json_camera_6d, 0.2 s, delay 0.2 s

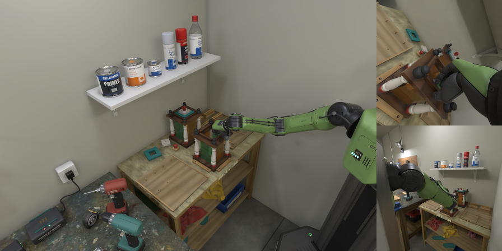R 186 54 1352, 22 52 82, -78 -42 47, 21, tips 15 29 125, 24 65 126, 6 65 125, -10 40 64. Base. Camera 1067, -5 -81 -58
{"arm": {"position": [0.186, 0.054, 1.352], "rotation": [-0.591, 0.744, -0.313, -0.776, -0.419, 0.471], "gripper": 0.021, "thumb": [0.015, 0.029, 0.125], "index": [0.024, 0.065, 0.126], "middle": [0.006, 0.065, 0.125], "ring": [-0.010, 0.040, 0.064]}, "base": [0.000, 0.000, 0.000]}

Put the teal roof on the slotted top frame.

{"arm": {"position": [0.186, 0.049, 1.348], "rotation": [-0.597, 0.741, -0.308, -0.771, -0.423, 0.477], "gripper": 0.028, "thumb": [0.015, 0.022, 0.125], "index": [0.024, 0.071, 0.125], "middle": [0.006, 0.071, 0.125], "ring": [-0.010, 0.040, 0.066]}, "base": [0.000, 0.000, 0.000]}
